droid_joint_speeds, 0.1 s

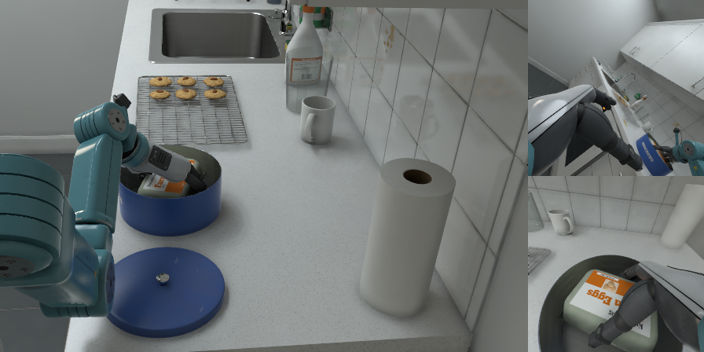R joints 36 3 3 87 146 96 -75, 576 -386 962, 54 -3 -84, -28 -95 -14, 96, tips 16 -14 122, 21 106 124, 4 103 126. L joints 54 50 -77 87 26 25 129, 537 114 1046, -2 -100 3, -100 2 3, 96, tips 15 12 123, 21 -106 124, 4 -106 125. Torso joints 368. Camera -445 -396 1612, 84 -14 -52, -13 -99 5

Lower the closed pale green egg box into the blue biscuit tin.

[0.06, 0.00, 0.00, -0.14, 0.00, 0.00, -0.01, 0.08, 0.000, 0.000, 0.000, 0.000, 0.000, 0.000, 0.000, 0.000, 0.000, 0.01, -0.01, -0.01, -0.03, -0.01, 0.01, 0.01, 0.00, 0.000, 0.000, 0.000, 0.000, 0.000, 0.000, 0.000, 0.000, 0.000, 0.000]
